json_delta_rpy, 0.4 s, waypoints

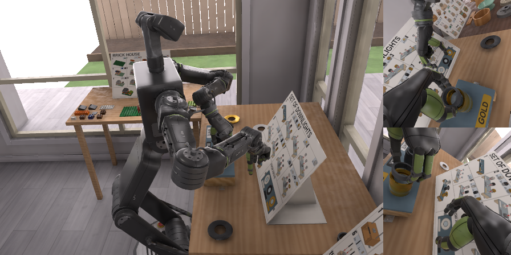R 321 -280 960, -1 0 -100, 64 77 -1, 58, tips 15 10 125, 24 83 125, 7 83 125, -10 41 66, -22 39 60. L 233 -137 975, -1 0 -100, -57 82 1, 42, tips 16 -16 124, 24 -74 126, 6 -73 125, -10 -43 56, -22 -42 51. Base. Camera -52 -1200 1752, 13 84 -52, 98 -21 -8

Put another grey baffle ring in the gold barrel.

{"right": {"position": {"x": 0.2, "y": 0.6, "z": 0.1}, "thumb": {"thumb_x": 0.0, "thumb_y": -0.3, "thumb_z": 0.0}, "index": {"index_x": 0.0, "index_y": 0.2, "index_z": 0.0}, "middle": {"middle_x": -0.2, "middle_y": -0.7, "middle_z": 0.0}, "ring": {"ring_x": 0.0, "ring_y": 0.0, "ring_z": -0.1}, "little": {"little_x": 0.5, "little_y": 0.1, "little_z": -0.5}}, "left": {"position": {"x": -0.5, "y": 1.8, "z": -8.2}, "rotation": {"roll": -3.1, "pitch": 4.2, "yaw": -0.1}, "grip": 0.28, "thumb": {"thumb_x": 1.1, "thumb_y": -14.1, "thumb_z": -2.0}, "index": {"index_x": -1.0, "index_y": 8.2, "index_z": -1.3}, "middle": {"middle_x": -0.2, "middle_y": 5.9, "middle_z": -2.1}, "ring": {"ring_x": -0.5, "ring_y": 0.5, "ring_z": 0.4}, "little": {"little_x": 0.4, "little_y": 0.0, "little_z": 0.0}}, "base": {"forward": -0.1, "left": 0.1, "turn_left": 0.0}}
